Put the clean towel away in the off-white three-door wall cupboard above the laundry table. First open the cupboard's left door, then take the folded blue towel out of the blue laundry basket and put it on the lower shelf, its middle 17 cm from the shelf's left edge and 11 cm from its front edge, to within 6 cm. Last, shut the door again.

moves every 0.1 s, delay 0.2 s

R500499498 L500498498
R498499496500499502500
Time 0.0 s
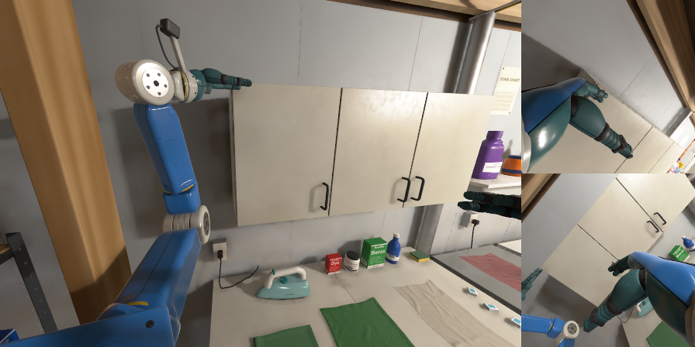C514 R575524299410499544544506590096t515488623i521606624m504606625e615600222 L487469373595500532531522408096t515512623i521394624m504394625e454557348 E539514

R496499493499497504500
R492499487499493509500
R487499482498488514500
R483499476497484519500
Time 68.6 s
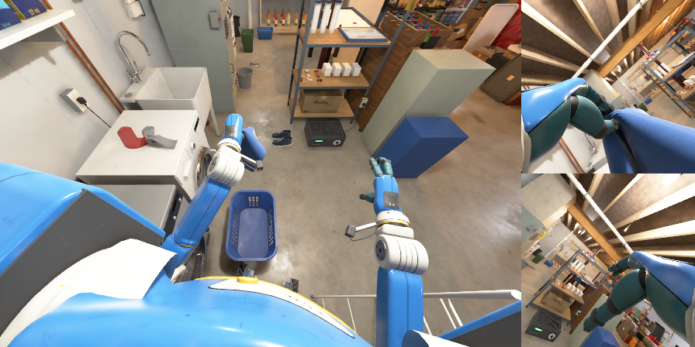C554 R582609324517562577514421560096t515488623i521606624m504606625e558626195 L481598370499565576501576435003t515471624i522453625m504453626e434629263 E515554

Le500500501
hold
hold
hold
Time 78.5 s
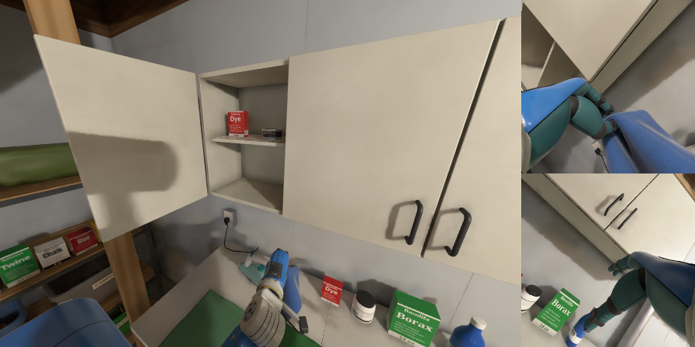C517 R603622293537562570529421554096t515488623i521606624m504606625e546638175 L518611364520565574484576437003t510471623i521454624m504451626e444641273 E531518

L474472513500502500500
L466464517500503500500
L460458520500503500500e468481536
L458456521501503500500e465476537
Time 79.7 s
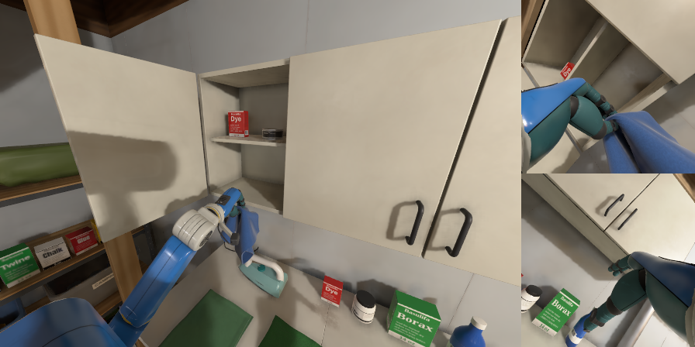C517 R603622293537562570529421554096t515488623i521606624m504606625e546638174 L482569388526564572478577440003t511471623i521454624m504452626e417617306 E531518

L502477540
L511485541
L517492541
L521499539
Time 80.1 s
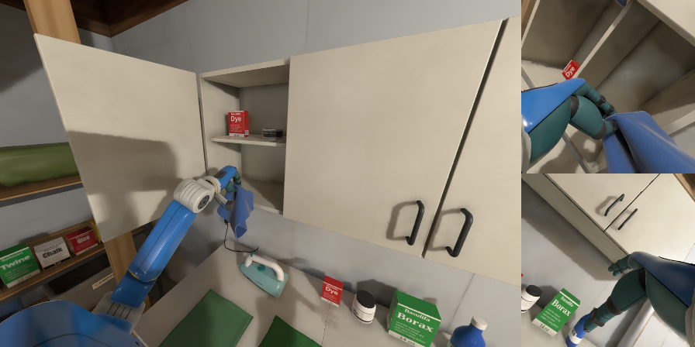C518 R603622292537562570529421554096t515488623i521606624m504606625e546638174 L479556407526565572477576439003t511471623i521454624m504452626e420603321 E531518

L523504537
L524507536
L522508534
L521509532
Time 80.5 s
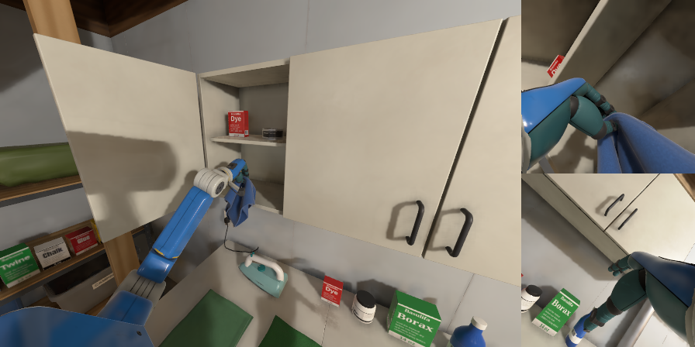C518 R603622292537562570529421554096t515488623i521606624m504606625e546638174 L486556422526565571478576439003t511471623i521454624m504452626e428599327 E531518

L520510530
L519511528500499500500
L517512526499499500500
L517512524499499500500
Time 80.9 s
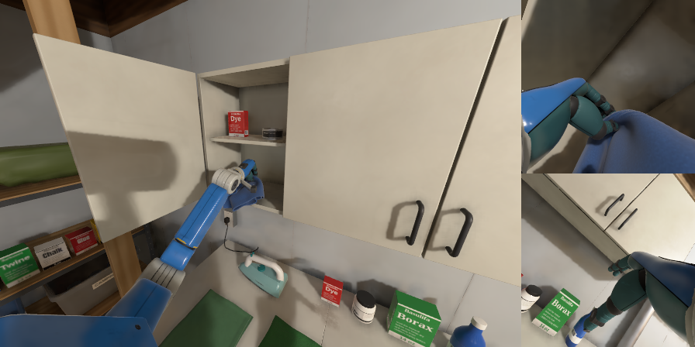C518 R603622292537562570529421554096t515488623i521606624m504606625e546638174 L495560437526565572477576439003t511471623i521454624m504452626e438596332 E531518

L515512522499499501500
L514510520499499501500
L512507518499498500500
L510505515
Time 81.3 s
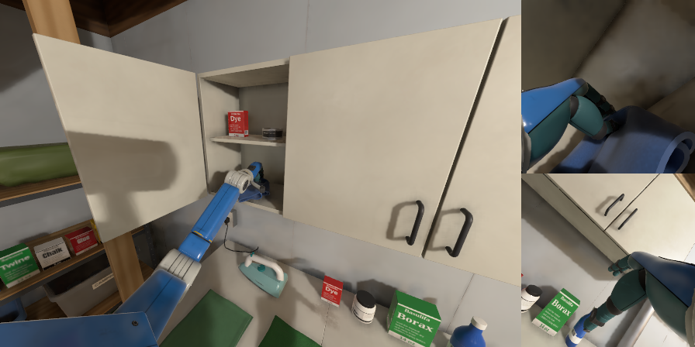C518 R602622292537562570529421554096t515488623i521606624m504606625e546638174 L501566448525566570478575437003t511471623i521454624m504452626e447592336 E531518

L508503512499499500500
L505501507
L504500503
hold
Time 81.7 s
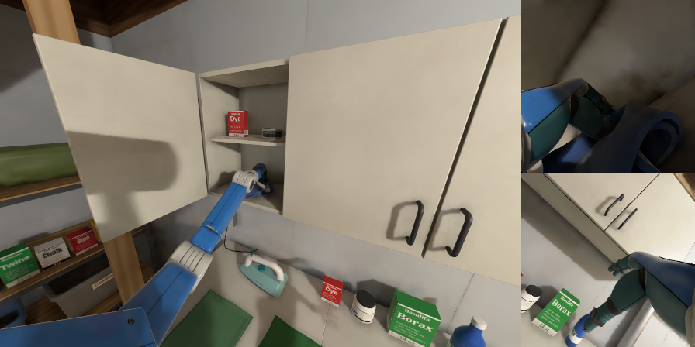C518 R602622292537562570529421554096t515488623i521606624m504606625e546638174 L505569455523568570479574436003t511471623i521454624m504452626e454588338 E531518

L501499500
hold
L500499499
Lt507469489i497519490
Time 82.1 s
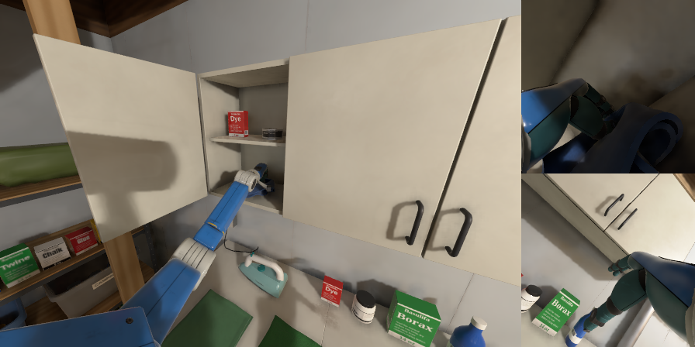C518 R602622292537562570529421554096t515488623i521606624m504606625e546638174 L506570456523568570479573436003t511471623i521454624m504452626e456587339 E531518

Lt506477493i498509495m501504495
Lt505495499i500489501m500490499
Lt505507501i501476501m500480499
Lt505510501i502478501m501484499
Lt504511501i502480499m501484499
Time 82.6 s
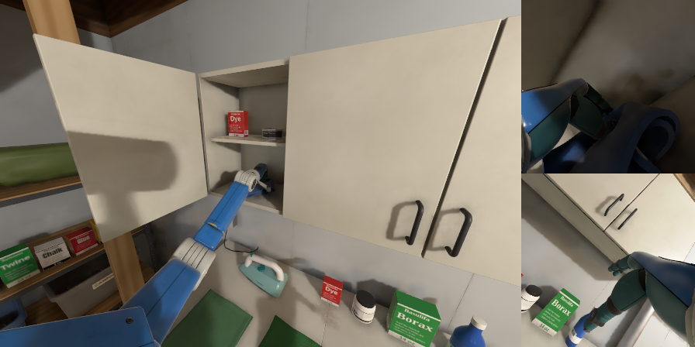C518 R602622292537562570529421554096t515488623i521606624m504606625e546638174 L506570456523568570479573435009t511469623i520447625m504444626e455587339 E531518

Lt502509501i501493500m500493500
Lt502508501i500499500
Lt501508500
L500497497t501507500m500501500
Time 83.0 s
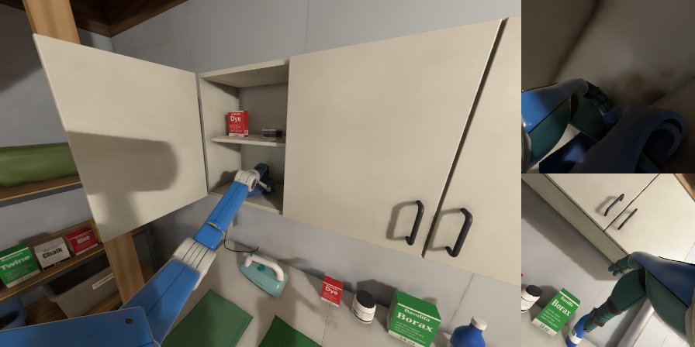C518 R602622292537562570529421554096t515488623i521606624m504606625e546638174 L506569456523568570479574436036t516477624i522426625m504427625e455587339 E531518

L499494496
L497488493t500506501
L494482488501501500500
L490476481503501499500t499502501
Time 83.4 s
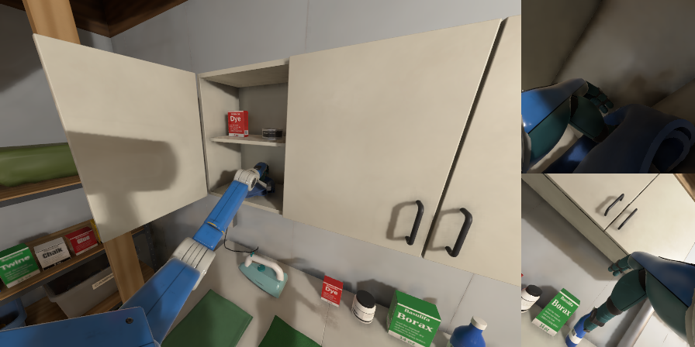C518 R602622292537562570529421554096t515488623i521606624m504606625e546638174 L506568456523568570479573435039t517481624i521427625m504428625e455586339 E531518

L486475475503501499500t499497500
L481478468504501499500t499495500
L477480461504501499500t499495500
L473485455504501498500
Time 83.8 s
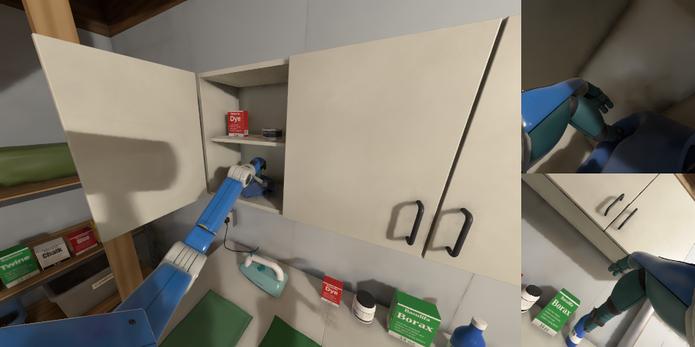C518 R602622292537562570529421554096t515488623i521606624m504606625e546638174 L501559448525565572479576438040t516483625i521427625m504428625e449589337 E531518

L469486451504501497500
L466487449504501496500
L464485448503500496500
L463485449502500495500e464513475
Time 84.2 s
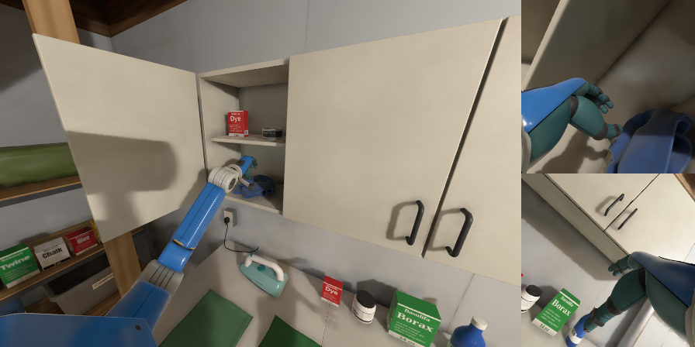C518 R602622292537562570529421554096t515488623i521606624m504606625e546638174 L488553427528559576481581444036t515479625i521427625m504428625e431599328 E531518

L462484450501499494500e466511475
L465486455501499494500
L472488463501499495500
L480491474500499496500
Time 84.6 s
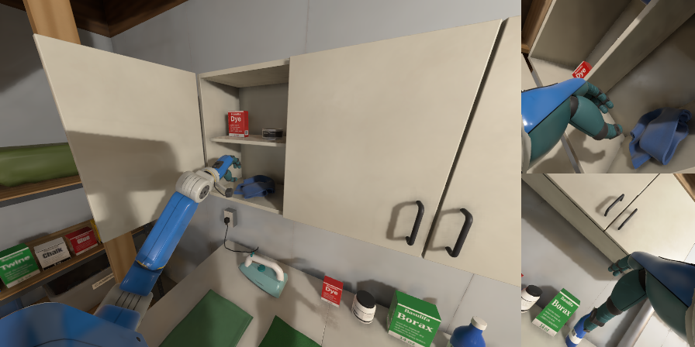C518 R603622292537562570529421554096t515488623i521606624m504606625e546638174 L474548410531555577487583446036t515479625i521427625m504428625e421604320 E531518

L488494483
L495497491500500499500
hold
hold
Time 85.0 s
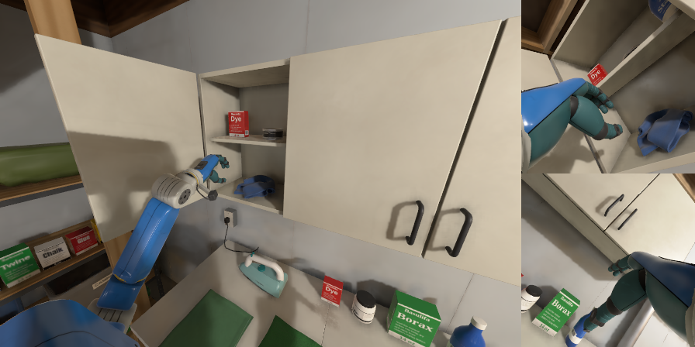C517 R603622293537562570529421554096t515488623i521606624m504606625e546638174 L467545401533554578492584446036t515479625i521427625m504428625e415607314 E531518

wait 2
L500497498
L497497496t500494500i500505500m500505500
L493496491
L485495483500501499500t500494500i500505500m500505500
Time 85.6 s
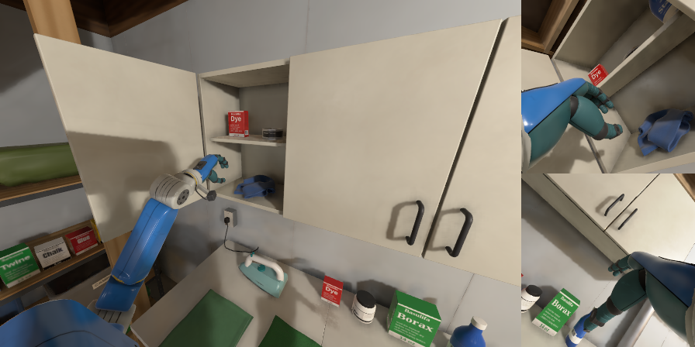C518 R603622292537562570529421554096t515488623i521606624m504606625e546638174 L467545401533553578492584446036t515479625i521427625m504428625e414607314 E531518

L474492474500501498500t500494500i500505500m500505500
L464489466499501497500t500495500i500505500m500505500
L456487458499502496500t500495500i500505500m500505500
L452486454500502496500t500494500i500505500m500505500
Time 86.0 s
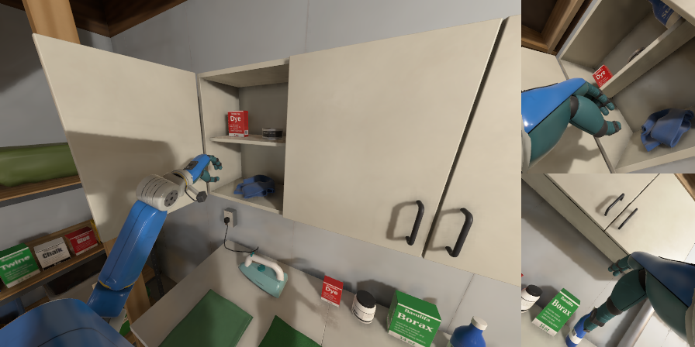C518 R603622292537562570529421554096t515488623i521606624m504606625e546638174 L460544395535553577493584446023t515472625i521434625m504434625e410607309 E531518

L450487453500502496500t500494500i500505500m500505500
L450487453499503496500i500505500m500505500
L451487454499503497500t500496499i500502500m500501500
L450488455500504498500t501489497i500507498m500503499e489501480
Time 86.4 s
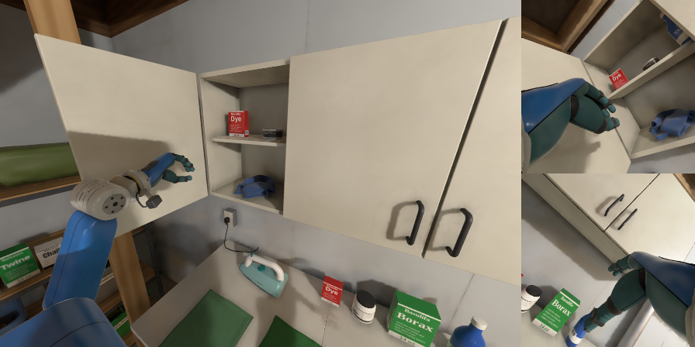C517 R603622293537562570529421554096t515488623i521606624m504606625e546638174 L441539378540551576496584446010t515465625i521440625m504440625e401609298 E531518

L449490456500505498500t500500499i500502500m500501500e491500484
L447491456499507499500t500503500e490496486
L446491457499508500500
L447492463500508500500
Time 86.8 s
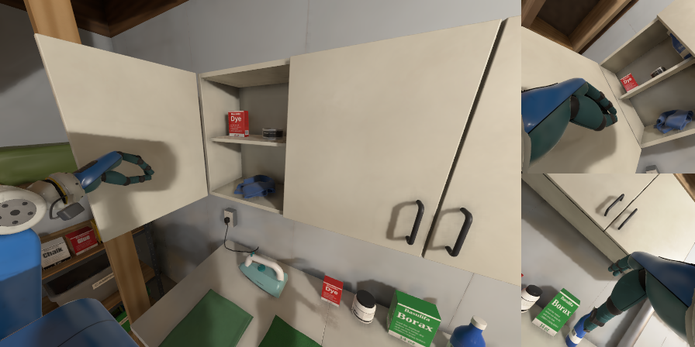C517 R603622293537562570529421554096t515488623i521606624m504606625e546638175 L420535360546550574496584446000t516458623i521445625m504444625e396610289 E531518

L446494471500509500500
L446495485500509500500
L446496501499509500500
L450497517499508500500
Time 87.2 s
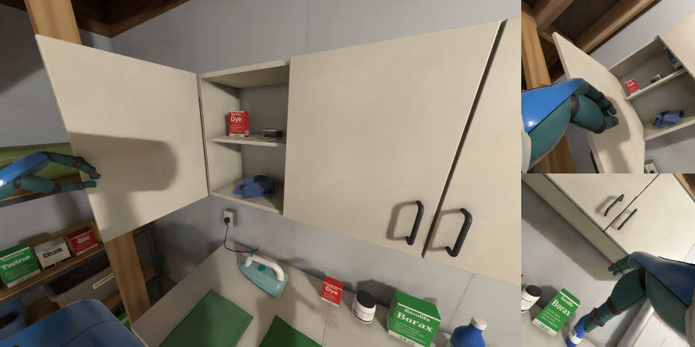C517 R603622293537562570529421554096t515488623i521606624m504606625e546638175 L398532345554550568490584446003t515462624i521444626m504444625e391606285 E531518

L459498529500508500500
L474499536500508500500
L494499538500507500500
L511499538500505500500
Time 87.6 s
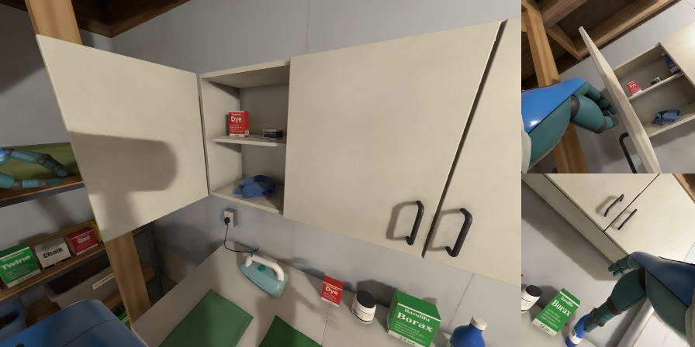C517 R603622293537561570529421554096t515488623i521606624m504606625e547638175 L378531349562550560483584448004t515462624i521444626m504444625e386593288 E531518

L523498534500503501500
L524498525500502501500
L518498516500502500500
L510498508
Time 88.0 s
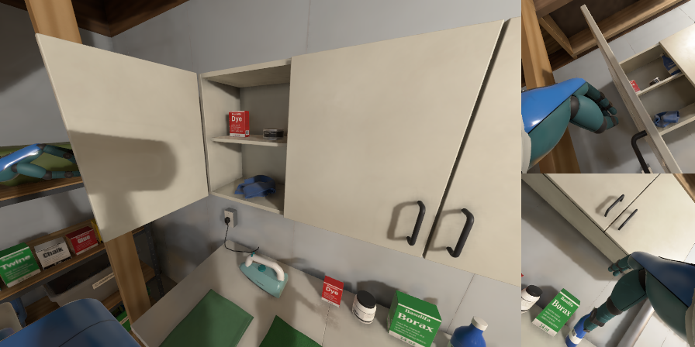C518 R603622292537562570529421554096t515488623i521606624m504606625e547638174 L380532364568550554479584450004t515462624i521444626m504444625e387586295 E531518

L504498502
hold
hold
hold
